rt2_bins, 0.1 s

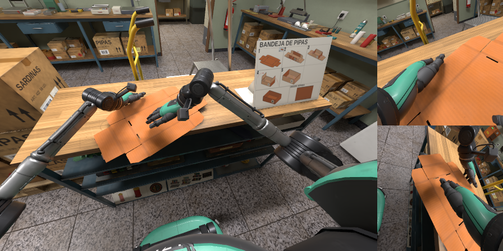R 448 -60 914, -5 -8 -100, 54 84 -10, 30, tips 56 104 74, 27 143 97, 4 154 102, -17 145 98, -40 121 88. L 631 64 873, 6 -39 -92, -100 -1 -7, 0, tips 64 -96 80, 23 -81 105, 4 -84 111, -13 -79 106, -32 -69 91. Base. Camera 132 -22 1297, 63 -19 -75, -26 -96 3

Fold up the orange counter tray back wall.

0 141 124 122 127 129 129 176 128 128 128 128 128 128 128 128 128 128 128 128 128 128 128 128 129 127 129 125 123 255 128 128 128 128 128 128 128 128 128 128 128 128 128 128 128 128 128 128
